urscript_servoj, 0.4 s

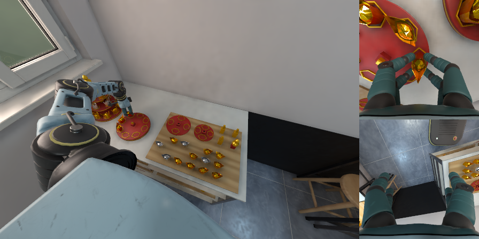R joints 140 103 -116 134 -80 113 126, 300 -367 1121, 0 0 -100, 0 100 0, 112, tips 19 -66 131, 19 66 131, -19 66 131, -19 -66 131. L joints 58 75 -96 47 -68 57 26, 356 662 819, 0 0 -100, 49 87 0, 15, tips 19 16 131, 19 -15 131, -19 -16 131, -19 15 130. Torso joints 761. Base. Head 36 52. Camera 113 45 1454, 50 36 -79, 59 -81 0
servoj([2.4485, 1.7928, -2.0209, 2.3435, -1.3995, 1.9790, 2.2006]) # right
rq_move(0) # right
set_thumb([0.019, -0.066, 0.131]) # right
set_index([0.019, 0.066, 0.131]) # right
set_middle([-0.019, 0.066, 0.131]) # right
set_ring([-0.019, -0.066, 0.131]) # right
servoj([1.0045, 1.3056, -1.6752, 0.8163, -1.1943, 1.0033, 0.4620]) # left
rq_move(221) # left
set_thumb([0.019, 0.016, 0.131]) # left
set_index([0.019, -0.015, 0.131]) # left
set_middle([-0.019, -0.016, 0.131]) # left
set_ring([-0.019, 0.015, 0.130]) # left
set_torso([0.761])
set_base([0.000, 0.000, 0.0000])
set_head([0.6266, 0.9071])

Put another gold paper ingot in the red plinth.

servoj([0.9854, 1.2789, -1.6753, 0.7815, -1.1753, 0.9934, 0.4735]) # left
rq_move(226) # left
set_thumb([0.019, 0.015, 0.131]) # left
set_index([0.019, -0.014, 0.130]) # left
set_ring([-0.019, 0.014, 0.131]) # left
set_base([0.000, 0.000, -0.0002])
set_head([0.6256, 0.9076])
